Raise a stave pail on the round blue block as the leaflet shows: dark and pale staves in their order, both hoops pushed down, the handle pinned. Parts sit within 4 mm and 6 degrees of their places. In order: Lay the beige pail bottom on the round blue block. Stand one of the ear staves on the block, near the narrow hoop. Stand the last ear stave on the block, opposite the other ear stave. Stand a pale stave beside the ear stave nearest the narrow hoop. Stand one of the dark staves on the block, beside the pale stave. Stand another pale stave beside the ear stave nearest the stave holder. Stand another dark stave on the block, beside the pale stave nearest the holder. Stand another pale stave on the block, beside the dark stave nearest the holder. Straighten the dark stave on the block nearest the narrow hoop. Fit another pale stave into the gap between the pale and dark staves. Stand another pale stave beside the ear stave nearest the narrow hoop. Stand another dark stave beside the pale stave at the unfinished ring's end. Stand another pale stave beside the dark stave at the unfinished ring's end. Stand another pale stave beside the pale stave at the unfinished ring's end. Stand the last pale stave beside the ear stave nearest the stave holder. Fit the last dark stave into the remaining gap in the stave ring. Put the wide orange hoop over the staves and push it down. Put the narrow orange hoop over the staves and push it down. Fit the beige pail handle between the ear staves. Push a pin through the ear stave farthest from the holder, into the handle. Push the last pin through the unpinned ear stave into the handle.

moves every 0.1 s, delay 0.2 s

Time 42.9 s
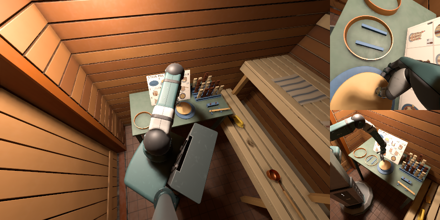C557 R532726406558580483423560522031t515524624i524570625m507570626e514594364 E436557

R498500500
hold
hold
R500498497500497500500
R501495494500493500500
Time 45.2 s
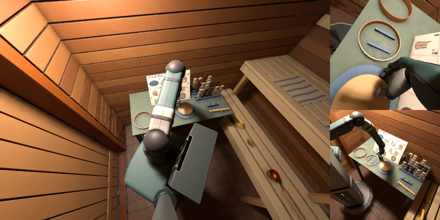C557 R534724402560580493421560509031t515524624i524570625m507570625e515589362 E436557

hold
hold
hold
R500502500
R500504500
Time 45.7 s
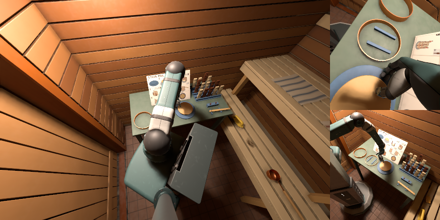C557 R534725402560580493421560509031t515524624i524570625m507570625e515590363 E436557

R500505500
R500505500
R500505500
R500500500m500501501
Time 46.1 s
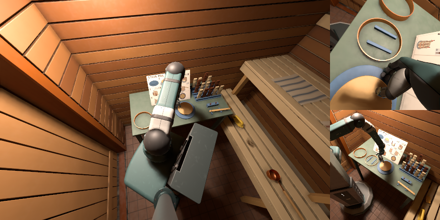C557 R534727402560580493421560509031t515524624i524569625m507570625e515591363 E436557

hold
Ri500502500
Rm500502501
hold
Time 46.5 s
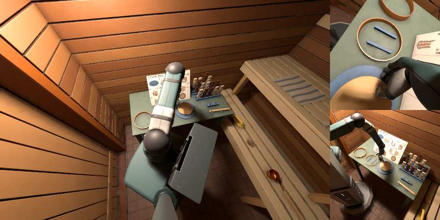C557 R534727402560580493421560509030t515524624i524569625m507569625e515592363 E436557

Ri500502501
hold
R500496500
R500490500499499500500
R501490497499495500500i501500500
R501495492500490500500i500499500m500499500
R501498490500487500500
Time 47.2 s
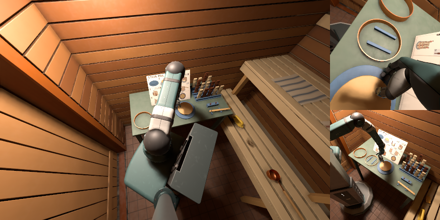C557 R534725402560580493421560509032t515524624i524571626m507571626e515590363 E436557

R501499490500487500500
R501500490500487500500
R501500491500487500500
R502500492500489500500
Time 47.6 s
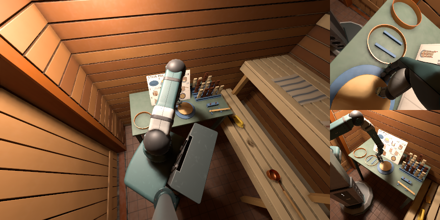C557 R534724399560580504420560495031t515524624i524570626m507570626e515586361 E436557

R503500495500492500500
R504500498
R505500500500499500500
R504500501
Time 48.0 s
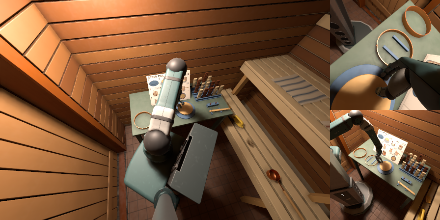C557 R535724396559580514422560482031t515524624i524570626m507570626e516585361 E436557

hold
hold
R496496499
R494490498
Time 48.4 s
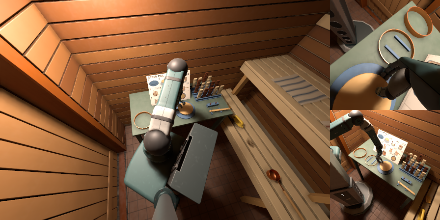C557 R537724396558580515422560481031t515524624i524570626m507570626e517585360 E436557

R497477499
R503465499500499500500
R505455495500495500500
R504449490499491500500
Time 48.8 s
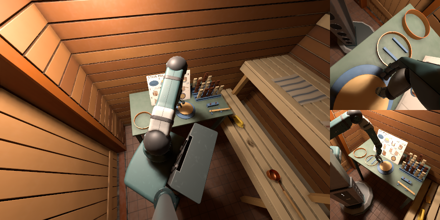C557 R535718396558580515423560481031t515524624i524570626m507570626e516580359 E436557

R503446486499488500500
R502447484500487500500
R502450484500487500500
R502455486499488500500
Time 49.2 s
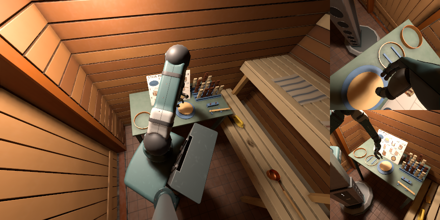C557 R537697392556580522426560471031t515524624i524570626m507570626e515562348 E436557

R501468490499492500500
R501481494499495500500
R501491498
hold
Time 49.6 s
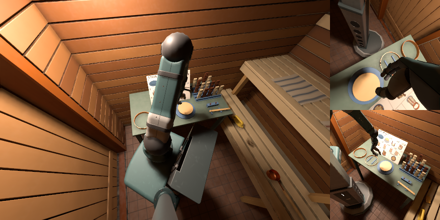C557 R537678387552580531432560459031t515524624i524570626m507570626e512548335 E436557

R500500500500500500500
hold
hold
B498500505
B495500512
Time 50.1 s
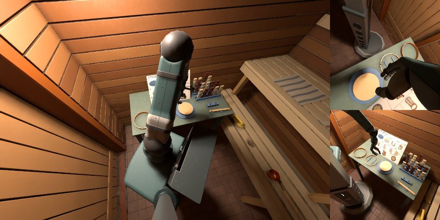C557 R538675386551580532432560457031t515524624i524570626m507570626e512547333 E436557

B492500522
B488500531
R499500500 B485499539
B482499546
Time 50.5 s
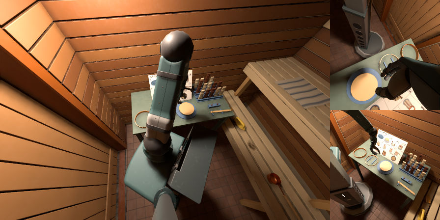C557 R538675386551580532432560457031t515524624i524570626m507570626e512547333 E436557

B479499553
B476499559
B474498566
B473498571
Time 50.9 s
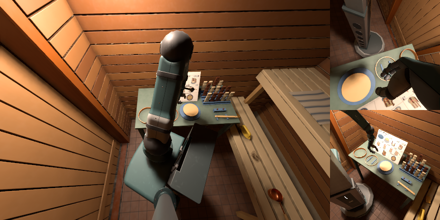C557 R537676386551580532432560457031t515524624i524570626m507570626e512547333 E436557

B471498573
B470498576
R500500500 B469498579
B468498580
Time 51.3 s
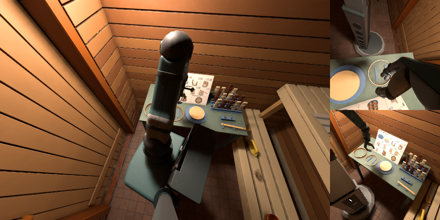C557 R537676386551580532432560457031t515524624i524570626m507570626e512547333 E436557

B468497581
B469497580
B470498576
B471498573
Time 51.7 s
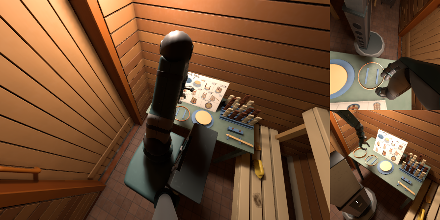C557 R537675386551580532432560457031t515524624i524570626m507570626e511547333 E436557

B472498571
B473498567
B476498560
B479498553
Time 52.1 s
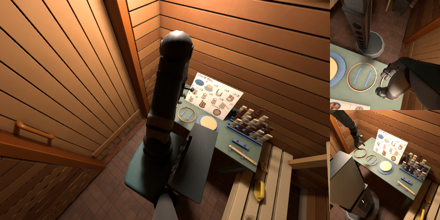C557 R537675386551580532432560457031t515524624i524570626m507570626e511547334 E436557

R500500501 B482499546
B485499539
B487499532
R500500500 B491499524
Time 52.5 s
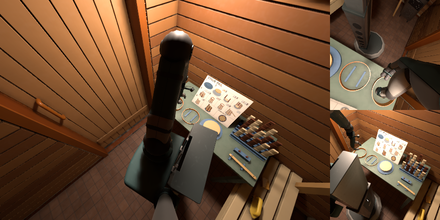C557 R537675386551580532432560457031t515524624i524570626m507570626e511547333 E436557

B495499514
R500500500 B497499506
B496499496
B491499484
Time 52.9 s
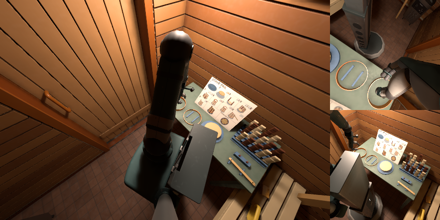C557 R537675386551580532432560457031t515524624i524570626m507570626e511547333 E436557

B483500470
R502500499 B476500457
R503500499 B470501446
B465502436
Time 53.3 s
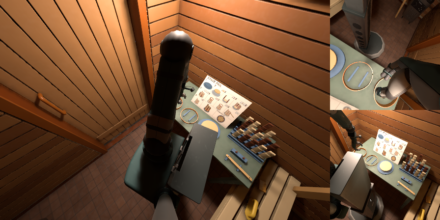C557 R538676386551580532432560457031t515524624i524570626m507570626e510547333 E436557

B460502428
B457503424
B455503419
B454504418
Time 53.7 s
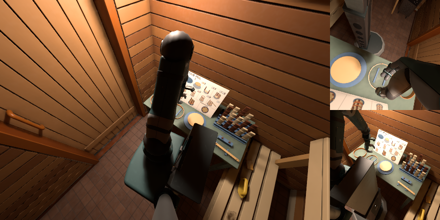C557 R538676386551580532432560457031t515524624i524570626m507570626e508547334 E436557

B454504419
B455504423
B457504427
B461503434
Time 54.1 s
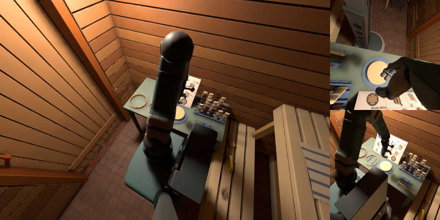C557 R538676386551580532432560457031t515524624i524570626m507570626e508547334 E436557

B466503444
B472502453
B478502464
B485502476
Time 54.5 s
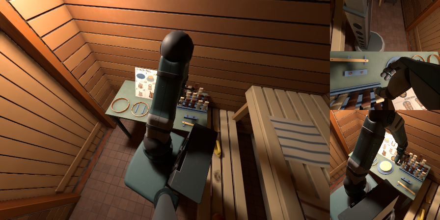C557 R538676386551580532432560457031t515524624i524570626m507570626e509547334 E436557

B492501488
R498500501 B497501496
B500501493
R499500500 B501501485
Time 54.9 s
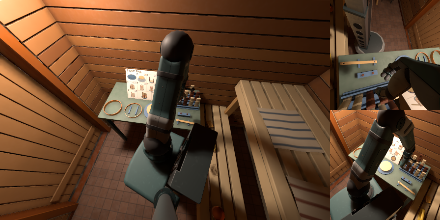C557 R538676386551580532432560457031t515524624i524570626m507570626e511547333 E436557

B500501476
B500501467
B500501460
R501500500 B500501453
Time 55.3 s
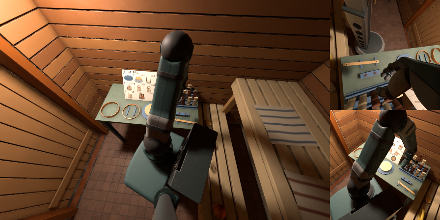C557 R538676386551580532432560457031t515524624i524570626m507570626e511547333 E436557

B500501447
B500501441
B500501436
B500501431
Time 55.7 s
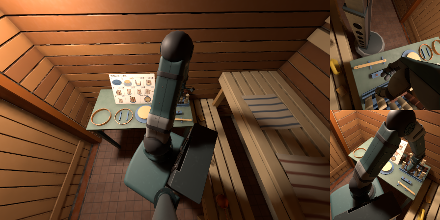C557 R538676386551580532432560457031t515524624i524570626m507570626e510547333 E436557

B501501426
B501501423
B500501421
B500501419
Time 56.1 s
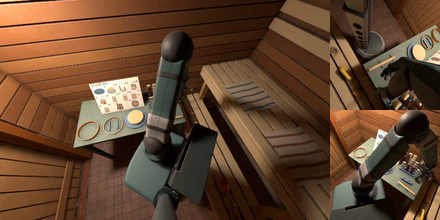C557 R538676386551580532432560457031t515524624i524570626m507570626e510547333 E436557

R501500499 B501501418
B501501419
B500501419
B500502420
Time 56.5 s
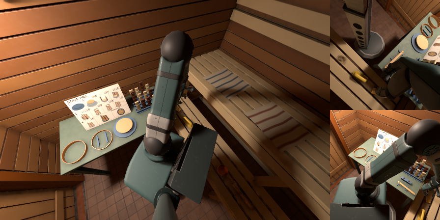C557 R538676386551580532432560457031t515524624i524570626m507570626e510547333 E436557

B501502424
B501502427
B501502431
B501502436
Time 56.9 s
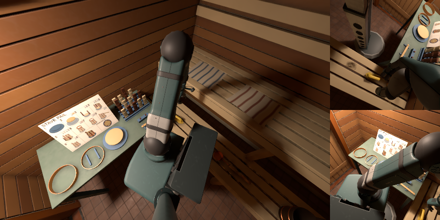C557 R538676386551580532432560457031t515524624i524570626m507570626e510547333 E436557

B501502441
B501502447
R499499500 B501502454
B501502461
